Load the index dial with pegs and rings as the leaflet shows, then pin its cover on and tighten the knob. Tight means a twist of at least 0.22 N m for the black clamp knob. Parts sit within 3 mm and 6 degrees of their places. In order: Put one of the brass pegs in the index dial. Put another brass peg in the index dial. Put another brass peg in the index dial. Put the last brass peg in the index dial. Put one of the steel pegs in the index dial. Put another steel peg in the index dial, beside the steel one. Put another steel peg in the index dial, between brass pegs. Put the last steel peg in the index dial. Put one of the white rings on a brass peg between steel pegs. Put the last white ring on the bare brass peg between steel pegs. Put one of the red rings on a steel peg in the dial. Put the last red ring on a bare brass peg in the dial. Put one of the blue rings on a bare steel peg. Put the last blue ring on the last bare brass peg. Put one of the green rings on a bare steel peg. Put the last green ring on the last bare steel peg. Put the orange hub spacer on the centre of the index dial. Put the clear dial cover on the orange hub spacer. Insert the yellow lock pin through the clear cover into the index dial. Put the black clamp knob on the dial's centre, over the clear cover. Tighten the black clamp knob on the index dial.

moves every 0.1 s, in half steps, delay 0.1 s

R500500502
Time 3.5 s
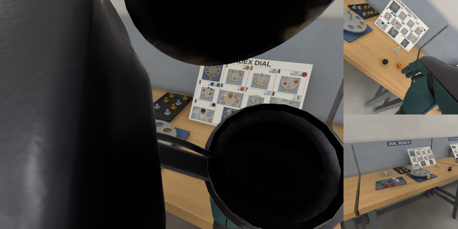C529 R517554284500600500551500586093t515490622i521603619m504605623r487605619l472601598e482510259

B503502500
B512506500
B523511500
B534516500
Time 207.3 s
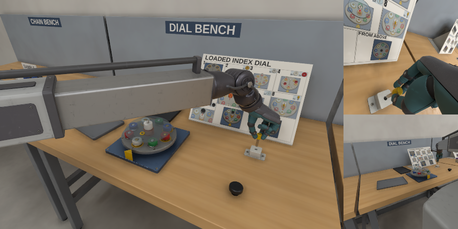C529 R571601390500600500599500516008t516535622i524560622m506558624r492529567l483531559e521550372

Rt499504498i499500500r499500501l501500502
Rl501500503
R498498502r500501502l500500504
R481490504t500507498i500498500m500495498r500501500l500500502
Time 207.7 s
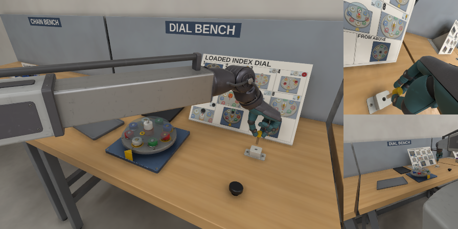C529 R571600390500600500599500516009t515535622i523560622m506558623r492529568l483531560e521549372

R461482505500502500500t500509497r500500498l501500500
R432480510500506500500i500497499m500494497r500499496l501500498
R408482513500508500500l501500497
R396484514500508500500t499509497r500500496l501500497
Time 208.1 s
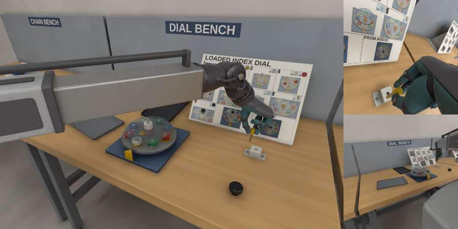C529 R563597391500600500599500514008t515535622i523560622m506558623r492529568l483531561e513546373

R393486515500508502500t500510497m500493497
R393488515500508502500r500500497
R393488515498508502500
R394488513498508502500
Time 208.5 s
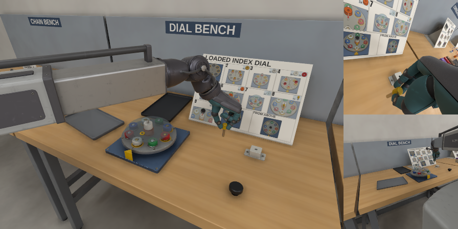C529 R542594393500600500600500508008t515535622i524560622m506558623r492529565l483531558e490544376

R394488513500508502500
R393490515500508502500
R393490517500508502500
R393492515500506502500
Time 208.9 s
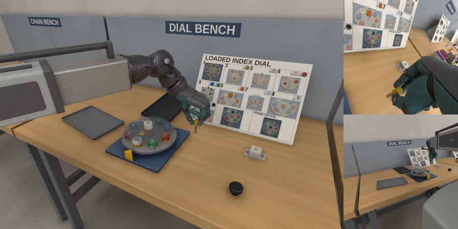C529 R516591396500600500600500501008t515535622i524560622m507558623r493529564l483531557e468541378

R393492515500508502500
R393494515500508502500
R393496515498508502500
R397498516498508502500
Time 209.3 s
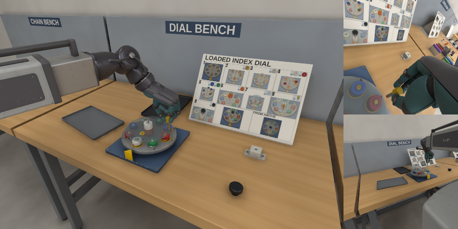C529 R493589399501600501600499495008t515535622i524560622m507558623r493529564l483531557e446540380

R408502515500506502500
R434512510500504502500
R465520506
R488516503
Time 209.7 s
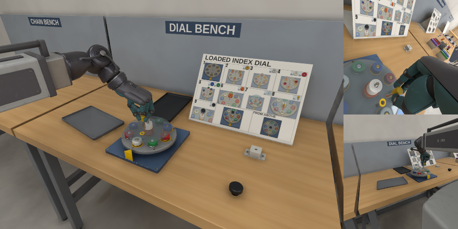C529 R473589402501600500600499491008t515535622i524560622m507558623r493529564l483531557e429540382

hold
R502500502500500502500
hold
hold
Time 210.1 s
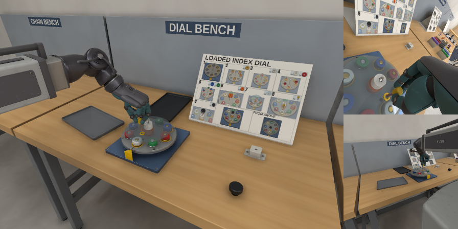C529 R472591402500600500600500490008t515535622i524560622m507558623r493529564l483531557e428542382

R504502498
R506506497
R506512497
R504514498
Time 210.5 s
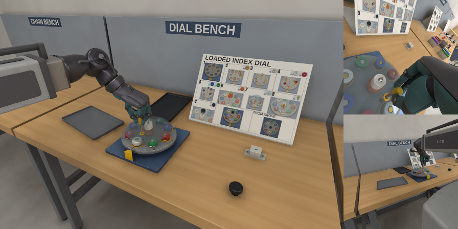C529 R472592402500600500600500490008t515535622i524560622m507558623r493529564l483531557e428542382

R502518500
R500522502
R498528502
R496532503
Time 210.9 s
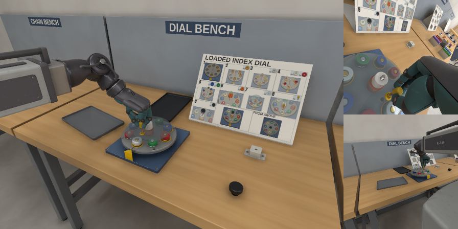C529 R472596401500600500600500490008t515535622i524560622m507558623r493529564l483531557e428545382

R498530504
R500520502
R500510500
hold
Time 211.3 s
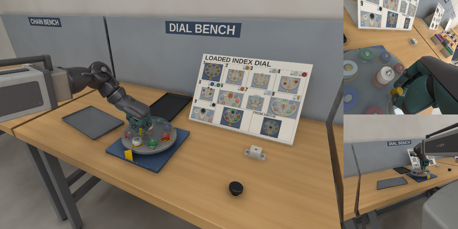C529 R472601402500600500600500490008t515535622i524560622m507558623r493529564l483531557e428550382

hold
R502500500t499507498i500498500m499494498
R502498500t500502499i500499500m500498499r500500499
Rt500499500i500501500m500501500r500500501l499500500
